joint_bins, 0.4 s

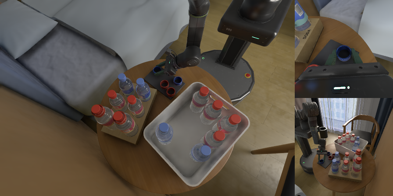R joints 31 78 104 -145 54 2, 486 -318 706, 31 -73 -61, -92 -39 0, 46. Torso joints 483. Camera 899 -9 1450, -28 -32 -90, -54 83 -12

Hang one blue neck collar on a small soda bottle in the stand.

128 116 135 130 124 125 102 128
